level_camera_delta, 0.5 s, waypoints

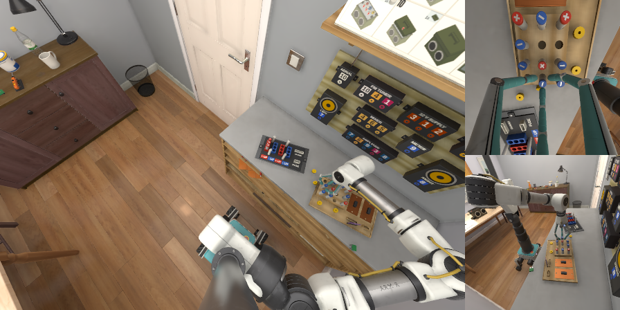R 501 981 251, 0 100 0, -87 0 -48, 27, tips 0 -20 199, 17 10 200, -17 10 199. Base. Camera 1045, 0 92 40, 100 1 0

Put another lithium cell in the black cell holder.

R500501500500500500485t500508500i492495500m506496500 B500501500
